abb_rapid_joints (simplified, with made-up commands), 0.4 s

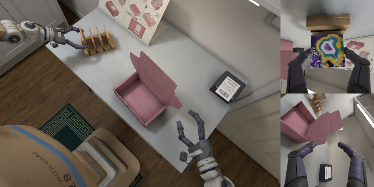R joints 66 65 -94 106 3 15 93, 473 -180 1063, 50 83 -24, 47 -3 88, 59, tips 0 -38 146, 0 38 147. L joints 72 74 -119 82 14 15 -9, 493 457 933, 75 -39 -53, 46 89 0, 84, tips 0 51 146, 0 -49 147. Torso joints 571. Base. Camera 256 -121 1670, 27 20 -94, 67 -74 4
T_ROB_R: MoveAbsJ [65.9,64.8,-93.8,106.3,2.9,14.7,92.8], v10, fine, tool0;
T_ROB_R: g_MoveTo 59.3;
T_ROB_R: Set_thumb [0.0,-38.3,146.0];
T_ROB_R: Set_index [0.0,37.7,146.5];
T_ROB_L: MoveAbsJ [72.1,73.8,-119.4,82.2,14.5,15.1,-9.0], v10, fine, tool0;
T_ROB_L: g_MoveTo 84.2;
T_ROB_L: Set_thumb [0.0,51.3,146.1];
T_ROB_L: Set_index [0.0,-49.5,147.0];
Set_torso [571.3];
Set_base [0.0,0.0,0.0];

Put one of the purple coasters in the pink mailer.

T_ROB_R: MoveAbsJ [65.9,64.7,-93.8,106.1,2.9,14.7,92.8], v10, fine, tool0;
T_ROB_R: g_MoveTo 59.8;
T_ROB_R: Set_thumb [0.0,-38.5,146.1];
T_ROB_R: Set_index [0.0,38.0,146.6];
T_ROB_L: MoveAbsJ [87.2,77.3,-120.2,107.2,-5.0,-10.3,-3.6], v300, fine, tool0;
T_ROB_L: g_MoveTo 52.8;
T_ROB_L: Set_thumb [0.0,35.8,145.2];
T_ROB_L: Set_index [0.0,-31.1,145.5];
